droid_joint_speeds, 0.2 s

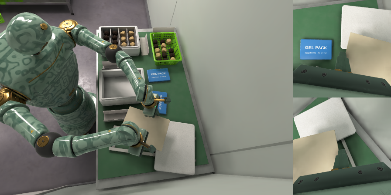R joints 116 18 -94 54 -121 89 7, 748 -158 137, 43 3 -90, 8 -100 1, 0. L joints 111 -6 -80 35 100 -101 77, 735 26 134, 42 4 -91, 10 -100 0, 0. Torso joints 204. Base. Camera 720 -265 921, -8 41 -91, 92 38 9

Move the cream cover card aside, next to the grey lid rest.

[-0.16, 0.57, 0.04, 0.54, 0.09, -0.23, -0.35, 0.99, -0.14, -0.13, -0.16, 0.47, -0.05, -0.16, 1.06, 1.00, 0.000, 0.000, 0.000, 0.00]
